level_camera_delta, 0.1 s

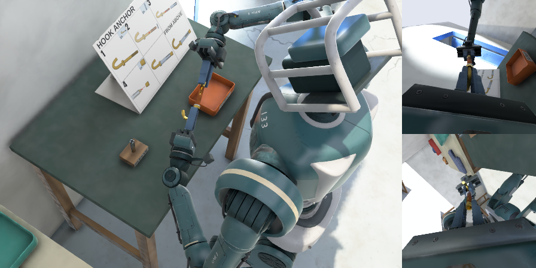R 66 1023 809, -24 29 -93, 43 89 17, 14. L 39 1052 715, 24 -28 93, 16 95 25, 9. Base. Camera 2043, 5 85 52, 100 -6 0

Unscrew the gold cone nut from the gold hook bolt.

R500500500513484554486 L501502500486516448491
